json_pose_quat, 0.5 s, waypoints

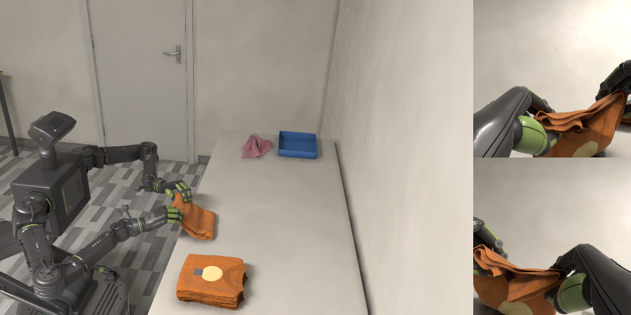R 562 -72 876, 71 54 -46, 54 1 84, 4, tips 16 40 123, 21 59 125, 3 59 125, -13 55 122, -28 56 109. L 562 32 875, 70 -55 -45, -54 0 -84, 2, tips 16 -41 123, 21 -58 126, 3 -58 125, -13 -53 122, -28 -54 109. Base. Camera 909 -1311 1827, -9 88 -47, 99 12 4
{"right": {"position": [0.562, -0.072, 0.876], "rotation": [0.151, 0.499, 0.693, 0.498], "gripper": 0.004, "thumb": [0.016, 0.040, 0.123], "index": [0.021, 0.059, 0.125], "middle": [0.003, 0.059, 0.125], "ring": [-0.013, 0.055, 0.122], "little": [-0.028, 0.056, 0.109]}, "left": {"position": [0.562, 0.032, 0.875], "rotation": [0.145, -0.496, 0.693, -0.503], "gripper": 0.002, "thumb": [0.016, -0.041, 0.123], "index": [0.021, -0.058, 0.126], "middle": [0.003, -0.058, 0.125], "ring": [-0.013, -0.053, 0.122], "little": [-0.028, -0.054, 0.109]}, "base": [0.000, 0.000, 0.000]}

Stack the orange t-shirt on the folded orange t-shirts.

{"right": {"position": [0.569, -0.073, 0.884], "rotation": [0.110, 0.530, 0.699, 0.467], "gripper": 0.000, "thumb": [0.017, 0.058, 0.116], "index": [0.020, 0.047, 0.121], "middle": [0.004, 0.053, 0.123], "ring": [-0.013, 0.054, 0.122], "little": [-0.028, 0.057, 0.109]}, "left": {"position": [0.570, 0.032, 0.883], "rotation": [0.101, -0.526, 0.700, -0.472], "gripper": 0.000, "thumb": [0.018, -0.058, 0.116], "index": [0.020, -0.045, 0.120], "middle": [0.004, -0.052, 0.123], "ring": [-0.013, -0.052, 0.121]}}
